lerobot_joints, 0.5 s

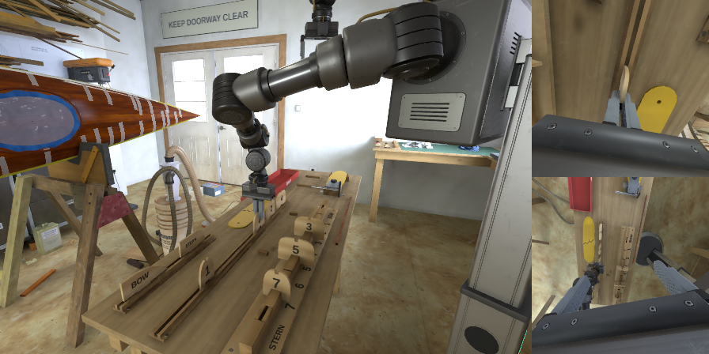R joints 148 -9 -128 75 -58 67 -145, 500 1 601, 0 0 -100, -65 -76 0, 110. L joints 75 31 -110 85 -61 -10 83, 513 265 62, 0 0 -100, 87 49 0, 6. Torso joints 933. Base. Camera -179 776 455, 76 -59 -28, -62 -79 0
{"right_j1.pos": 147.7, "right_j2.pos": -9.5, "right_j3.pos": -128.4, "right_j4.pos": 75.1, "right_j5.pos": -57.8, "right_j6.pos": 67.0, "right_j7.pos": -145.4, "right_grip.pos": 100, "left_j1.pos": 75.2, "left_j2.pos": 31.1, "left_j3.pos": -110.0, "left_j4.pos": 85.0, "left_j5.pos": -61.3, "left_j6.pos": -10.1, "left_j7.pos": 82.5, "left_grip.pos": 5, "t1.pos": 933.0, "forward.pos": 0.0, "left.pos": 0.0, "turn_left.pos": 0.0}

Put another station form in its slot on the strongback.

{"right_j1.pos": 147.8, "right_j2.pos": -9.4, "right_j3.pos": -128.2, "right_j4.pos": 75.2, "right_j5.pos": -57.8, "right_j6.pos": 66.9, "right_j7.pos": -145.3, "right_grip.pos": 100, "left_j1.pos": 78.0, "left_j2.pos": 33.0, "left_j3.pos": -108.9, "left_j4.pos": 90.1, "left_j5.pos": -64.5, "left_j6.pos": -9.9, "left_j7.pos": 84.5, "left_grip.pos": 0, "t1.pos": 933.1, "forward.pos": 0.0, "left.pos": 0.0, "turn_left.pos": 0.0}
